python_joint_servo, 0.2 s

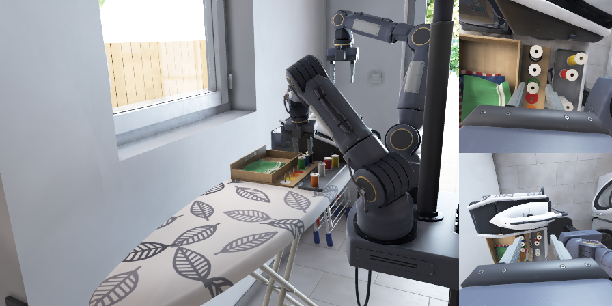R joints 6 -5 -3 74 -21 107 -106, 323 -395 1245, 0 0 -100, -100 -1 0, 60. L joints -34 52 22 76 -24 60 -28, 412 -198 1000, 0 -26 -97, -100 0 0, 41. Torso joints 511. Base. Camera -86 1187 1399, 49 -83 -26, -87 -50 -5
right.servo_j([0.096, -0.081, -0.048, 1.285, -0.372, 1.863, -1.847])
right.gripper.move(0.060)
left.servo_j([-0.590, 0.916, 0.389, 1.331, -0.424, 1.041, -0.489])
left.gripper.move(0.041)
torso.move(0.511)
base.move(0.000, 0.000, 0.000)

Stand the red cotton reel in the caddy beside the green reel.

left.servo_j([-0.644, 0.886, 0.396, 1.352, -0.414, 1.053, -0.432])
